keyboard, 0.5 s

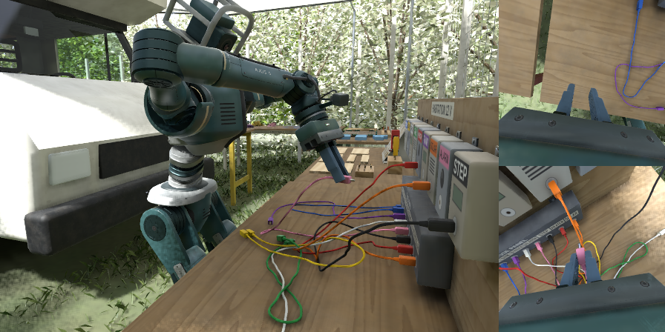R 187 151 692, 40 87 -30, -62 1 -78, 14. L 277 136 1379, 19 98 -7, -35 0 -94, 28. Base. Camera 368, 0 18 98, 100 2 0

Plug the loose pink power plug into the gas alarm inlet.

R> d19 r28 s106 q13 x13
